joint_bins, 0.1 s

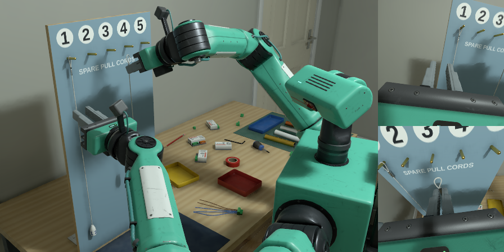R joints 137 -1 -83 79 -109 102 83, 553 107 1341, 88 -14 -44, -16 -99 0, 6. L joints -14 108 42 130 -156 34 91, 559 297 1280, 94 -28 18, -28 -96 0, 22. Torso joints 490. Base. Camera -20 916 1608, 41 -82 -40, -89 -45 0

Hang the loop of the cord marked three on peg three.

129 125 127 122 128 129 126 14 128 128 128 128 128 128 128 50 128 128 128 128
